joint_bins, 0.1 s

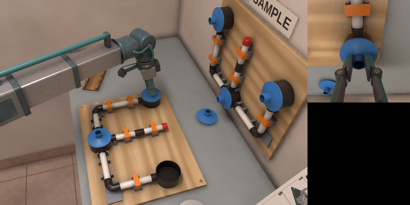R joints -24 88 131 131 -3 -81 23, 740 288 933, 13 0 -99, -1 100 0, 23. Torso joints 697. Base. Camera 525 -455 1662, 20 66 -72, 96 -28 1

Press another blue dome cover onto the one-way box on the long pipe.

128 128 127 127 128 128 128 34 128 128 128 128
